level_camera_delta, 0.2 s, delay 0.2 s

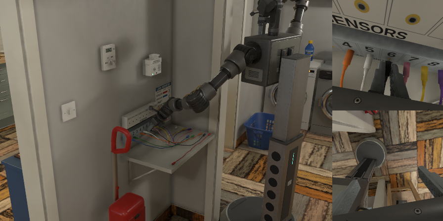R 661 300 2427, 0 100 0, 45 0 89, 110. L -101 860 2062, -55 77 32, 51 1 86, 11. Base. Camera 966, 0 34 94, 100 0 0

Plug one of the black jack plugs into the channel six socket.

R499500500 L487499508500500500489 B500500500
